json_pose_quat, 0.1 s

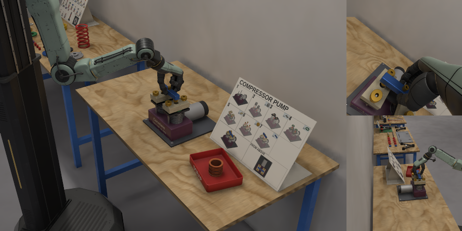R 502 211 206, 0 0 -100, 62 79 0, 18, tips 20 38 148, 31 76 150, 8 75 150, -13 52 67. Base. Camera 1029 -1315 1103, -27 80 -54, 95 31 -1
{"arm": {"position": [0.502, 0.211, 0.206], "rotation": [0.000, -0.326, -0.945, -0.001], "gripper": 0.018, "thumb": [0.020, 0.038, 0.148], "index": [0.031, 0.076, 0.150], "middle": [0.008, 0.075, 0.150], "ring": [-0.013, 0.052, 0.067]}, "base": [0.000, 0.000, 0.000]}

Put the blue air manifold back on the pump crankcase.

{"arm": {"position": [0.502, 0.210, 0.205], "rotation": [0.006, -0.319, -0.948, -0.008], "gripper": 0.004, "thumb": [0.021, 0.059, 0.141], "index": [0.029, 0.065, 0.146], "middle": [0.007, 0.064, 0.145]}}
